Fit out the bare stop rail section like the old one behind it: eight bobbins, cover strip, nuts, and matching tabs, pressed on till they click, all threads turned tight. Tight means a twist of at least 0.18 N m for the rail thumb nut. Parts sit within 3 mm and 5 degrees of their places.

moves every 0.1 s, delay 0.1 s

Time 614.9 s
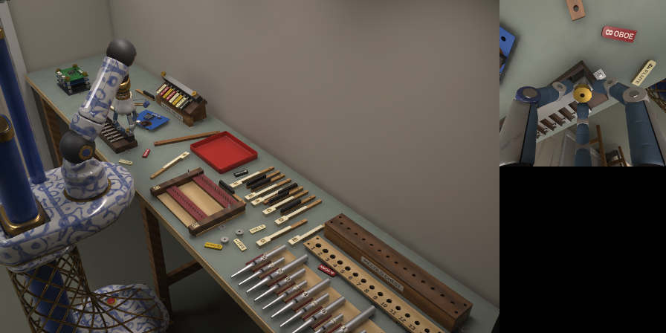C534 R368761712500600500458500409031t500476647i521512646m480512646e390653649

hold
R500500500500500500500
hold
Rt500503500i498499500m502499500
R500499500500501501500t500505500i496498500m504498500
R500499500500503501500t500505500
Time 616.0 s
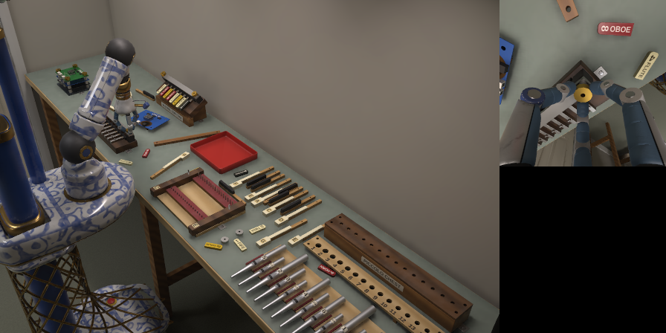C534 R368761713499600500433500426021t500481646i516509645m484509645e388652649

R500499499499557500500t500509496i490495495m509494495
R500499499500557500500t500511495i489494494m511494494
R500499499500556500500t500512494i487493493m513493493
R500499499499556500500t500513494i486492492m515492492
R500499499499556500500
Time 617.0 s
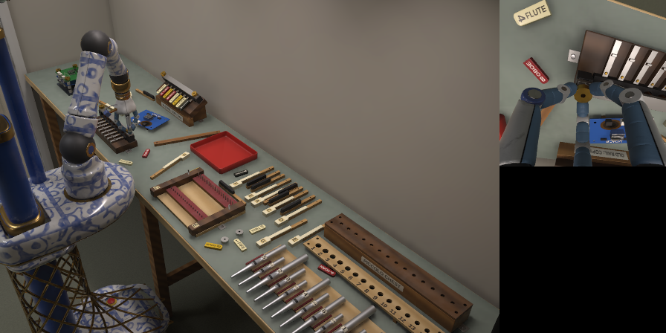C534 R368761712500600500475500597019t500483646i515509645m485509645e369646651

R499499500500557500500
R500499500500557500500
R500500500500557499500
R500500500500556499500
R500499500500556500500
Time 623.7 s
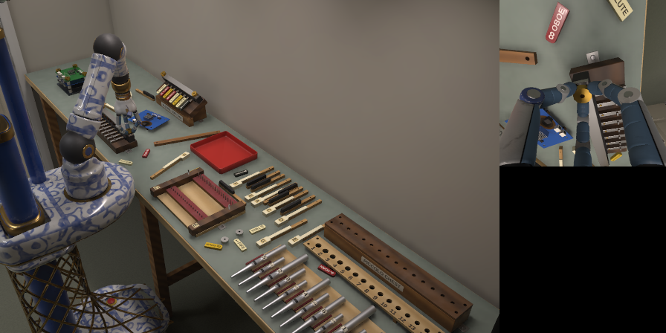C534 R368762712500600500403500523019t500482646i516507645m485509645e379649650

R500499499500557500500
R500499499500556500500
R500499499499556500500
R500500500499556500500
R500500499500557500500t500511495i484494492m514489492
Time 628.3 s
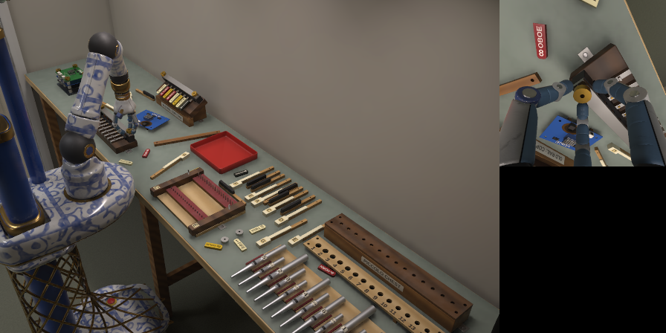C534 R368762712500600500410500543032t500476646i521512646m479512646e375647650

R500500500500444500500
R500499500501444500500
R500500500500444500500
R500500499500444500500
R500500500500444500500
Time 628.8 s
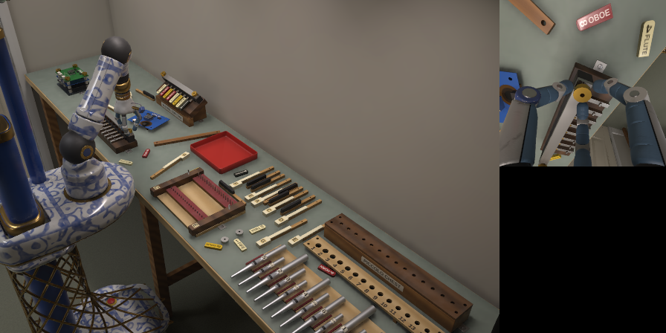C534 R368762712500600500419500441032t500476646i521512646m479512646e385651650

R500499500501447501500
R500499500501468501500
R500500500500489500500
hold
hold
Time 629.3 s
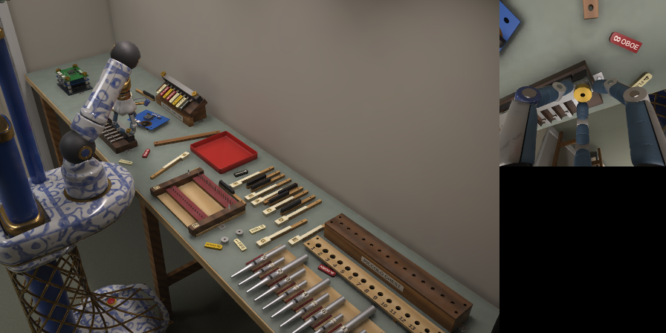C534 R368762712499600500468500405032t500476646i521512646m479512646e392655649

R500500499500501500500t500502500i498499500m501500500
R499500499500503500500t500504500i496498500m503499500
R499499500500509500500t500504500
R500499500500518500500t500504500i496498500m503498500
R501500500500534499500t500501500i496498500m503498500
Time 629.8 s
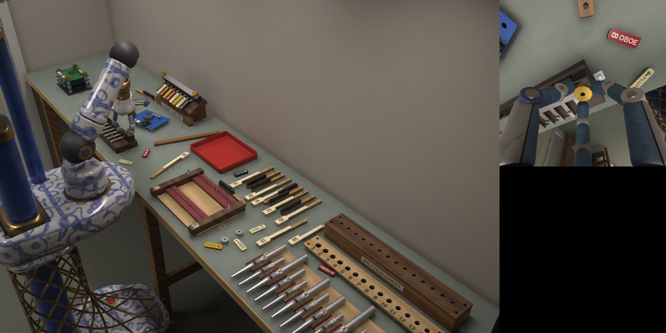C534 R368762712499600500458500409026t500480647i518511646m482511646e392654649

R500500499499549499500t500499500m503498501
R500500499499555500500t500503498i497498498m502499499
R500500500500556500500t500510496i491495495m508495495
R500500500500557500500t500515493i485491491m514491491
R500499500500557500500i485491491m515490491
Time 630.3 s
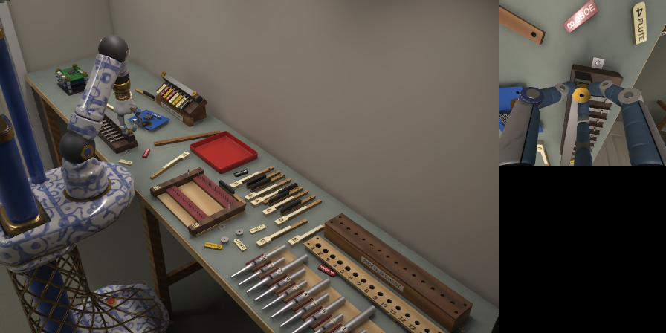C534 R368762712500600500402500481021t500481646i515509645m484510646e383650650

R500499499500556500500m514490492
R500499499500556500500i487491492
R500499499499556499500
R500499499499556500500
R501499499500556500500
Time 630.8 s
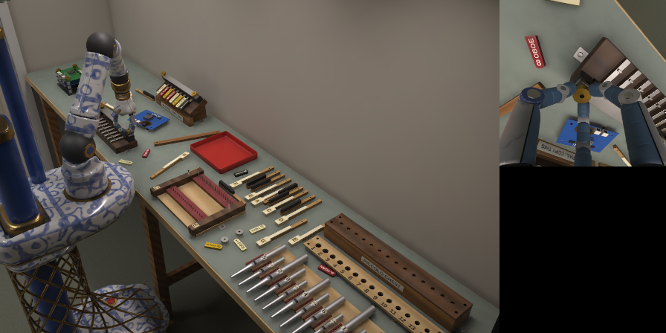C534 R368762713500600500437500577019t500482646i513509645m485510645e374647651

R501499499500557500500
R500499498499557500500
R500499498499557500500m513488491
R500499498500557499500
R500499498500556499500
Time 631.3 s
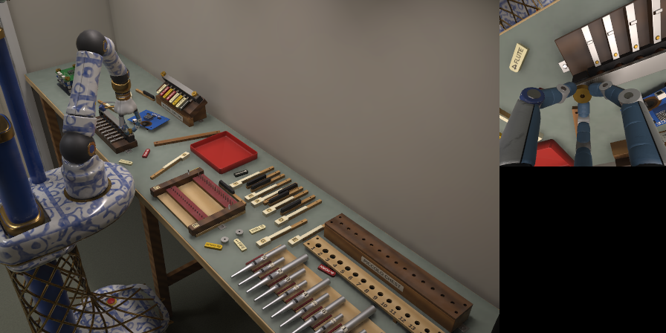C534 R368762713499600500538500592019t500482645i514509645m485510645e366646652

R500499498500557500500
R500499498499557500500
R500499498499557500500
R500499498500556499500
R500499498500556499500
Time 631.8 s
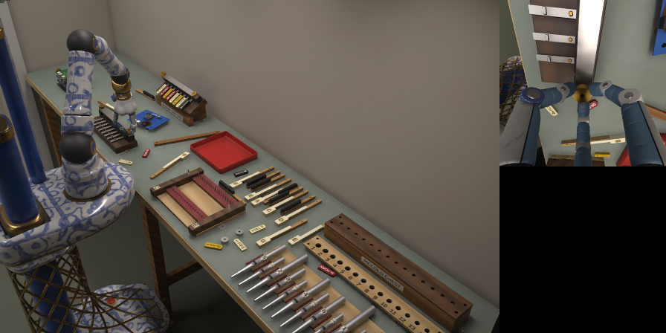C534 R368762713499600500600501510019t500482646i514509645m485510645e358646653

R499499498500556500500
R499499499500556500500
R500499499499557500500
R500499499499556499500
R500499499500553499500
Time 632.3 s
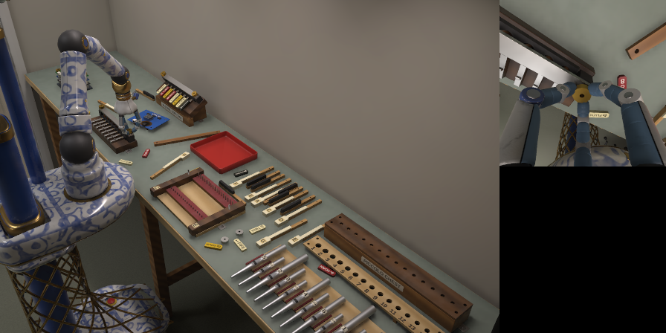C534 R368762712499600500556500417019t500481646i514509645m485509645e350646654

R500499499500533499500
R500499499500511500500
Rt500512495i490493494m510490494
Rt500509496i492494496m507492495
hold
Rt500510496
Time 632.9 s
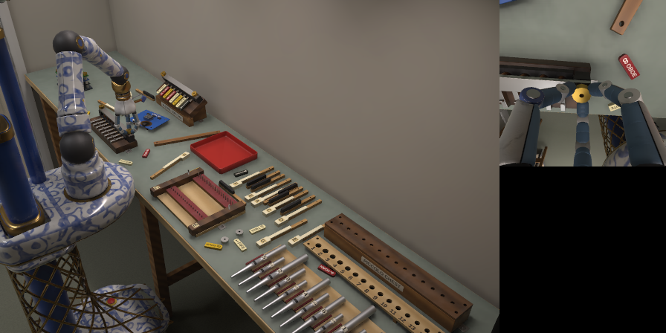C534 R368762712500600500519500402020t500481646i514509645m484509645e345647654

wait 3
Rt500505498i496497498m504496498
R500498499500497500500t500500499i499500500m501500500
R500498499500491500500t500499500i501500500m499500500
R500499500500482500500t500499500i502501500m499501500
R499500500500467500500t500499500m498501500
R500500500500453500500t500499500i502501500
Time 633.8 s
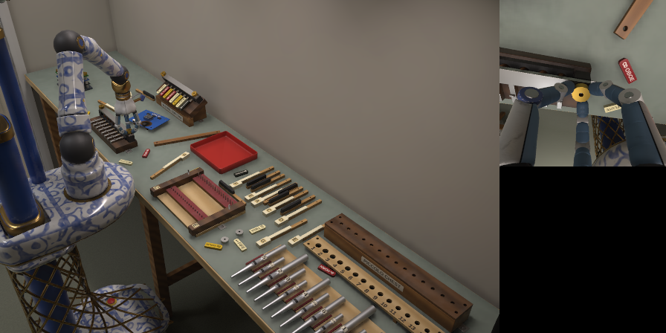C534 R368762712500600500534500406023t500479646i516510646m483509645e347646654

R500500500500447500500t500498500
R500499500500446500500
R500499500500446500500i502501500
R500500500500447500500
R500500500500446501500i501500500
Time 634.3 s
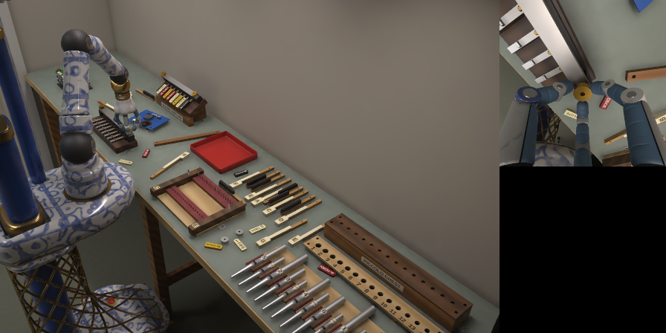C534 R368761712500600500597500474028t500477646i518511646m482510646e354645652

R500500500499446501500m499501500
R500499500500446500500i501500500m498501500
R500500500500445500500m498501501
R500500499500446500500
R500500500500446501500i501501501m499501501
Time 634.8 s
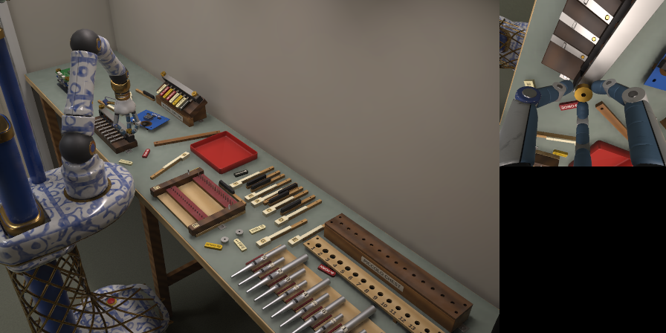C534 R368762712500600500571500570030t500477646i519511646m480511646e362645652

R500499500500446501500
R500499500500447500500
R500500500500446500500
R500500500500446500500
R500500500500446500500
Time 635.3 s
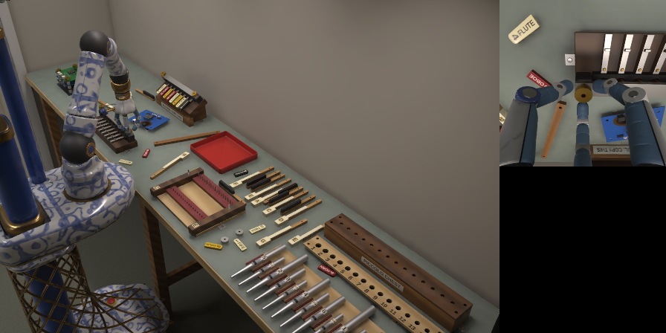C534 R368762712500600500477500597031t500477646i521512647m480512647e370646651

R500500499500446500500
R500500500500446501500
R500499500500446501500
R500499500500446500500
R500500500500445500500e512504499
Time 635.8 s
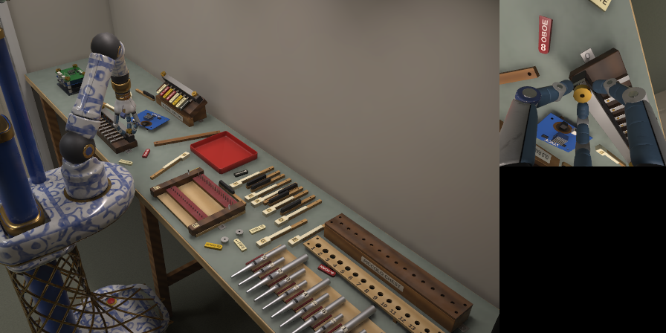C534 R368761712499600500405499531031t500477646i521512647m480512647e378648650

R500500500500446500500
R500500500501445500500
R500499500501446500500
R500500500500450500500
R500500500500469500500
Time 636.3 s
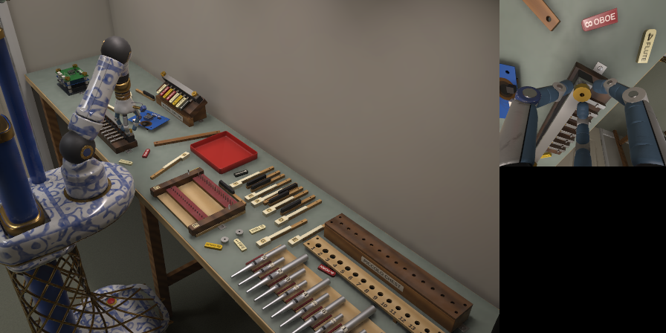C534 R368761712500600500426500433031t500477646i521512647m480512647e386651649

R500500500500489500500
hold
hold
hold
hold
R500500500500502500500t500505500i495497500m504497500
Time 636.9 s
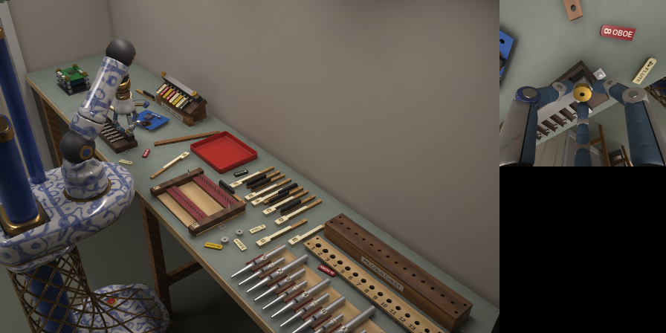C534 R368761712500600499447500415031t500477646i520512647m480512647e389653649

R500501500500504501500
R500500500500509501500i495497500m505497500
R501500500500517500500i497498499m503499499
R500500500500533499500t500506497i493495496m508496496
R500500499500547500500t500511495i486492492m514492492
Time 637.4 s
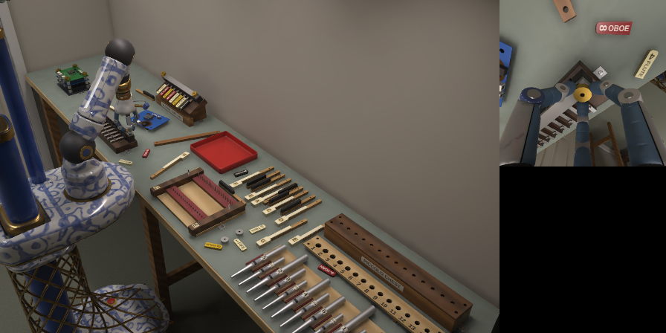C534 R368762712499600500435499424023t500480647i516510647m483510647e388652649

R500500499500553500500t500514493i483491490m516490490
R500499499499554500500t500513494i484493491m515490491
R500499499499554500500
R500499499500554500500
R500499499500554499500m514489491
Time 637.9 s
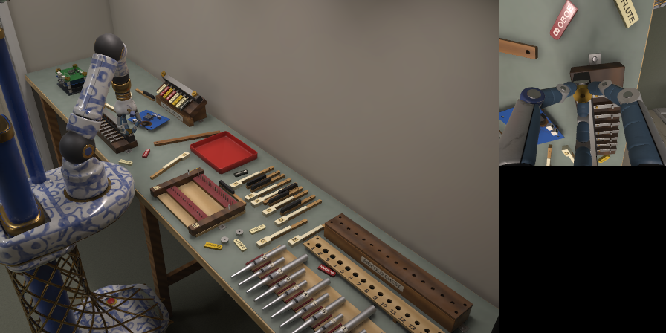C534 R368762712499600500401499511019t500482646i515508646m485509646e379648650

R500499499499554500500
R500499500500555500500
R500499499500553499500
R500499499500554500500
R500499499500554500500
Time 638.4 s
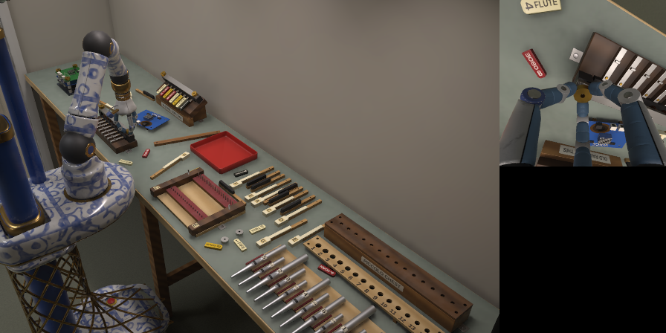C534 R368762712500600500458500591019t500482646i515509646m484509646e370646651

R501499499500555500500
R501499499499554500500
R501499499499554500500
R501499499500555499500
R500499499500554499500
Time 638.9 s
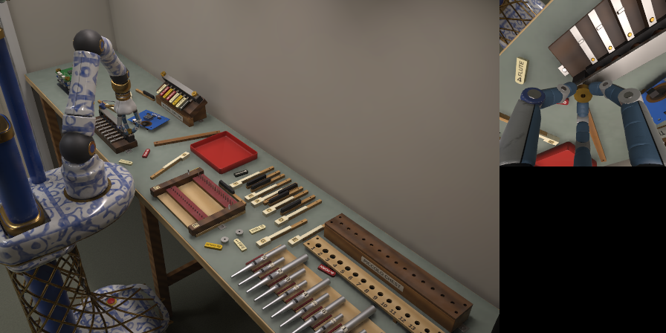C534 R368762712500600500557501582019t500482646i515509646m485509645e362646652

R501499499500554500500
R501499499500554500500
R501499499500554499500
R501499499500553499500
R501499499500554499500
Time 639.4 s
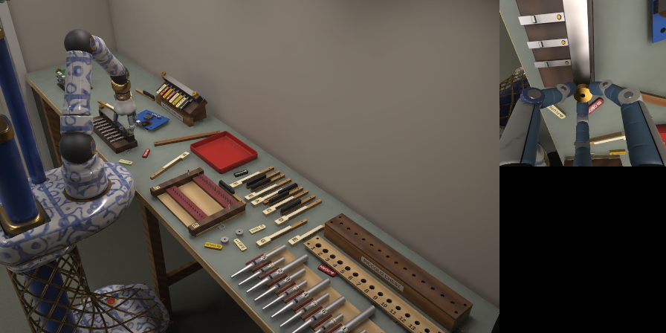C534 R368762713500600500600500493019t500482646i515508646m485508645e355646653

R501499499499554500500
R501499499499554500500i484494491m513490492
R501499499500553499500
R501499498500550499500
R501499498500532499500i483496492
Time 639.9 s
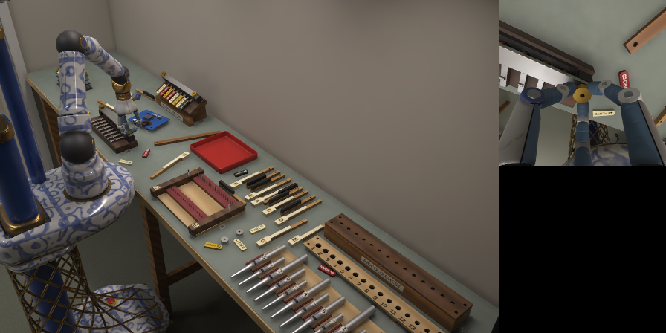C534 R368762713499600500546500411019t500482646i516507645m485509645e347647654

R500499499t500511494i485500494m510488493
R500499499500502500500t500513494i483500493m511486492
hold
Ri482501493m511485492
hold
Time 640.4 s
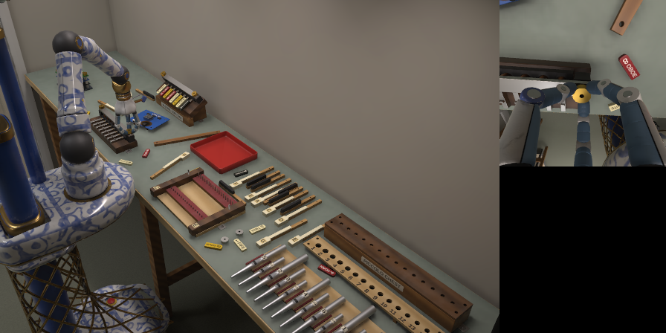C534 R368762713499600500519500402019t500482646i516505645m486510645e345647654

hold
R500500499
hold
R500499499500501500500t500516492i478499490m515482489
R500499499500505500500t500516491i477499489m516481487
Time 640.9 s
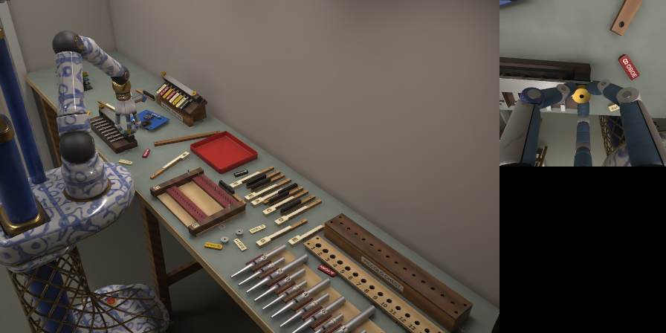C534 R368762713500600500519500402019t500482646i515506645m485510646e345647654

R500500499500508500500t500517491
R499500499500509500500
R499499499500510500500i478499489
R500499499500510500500
R500499499500509499500
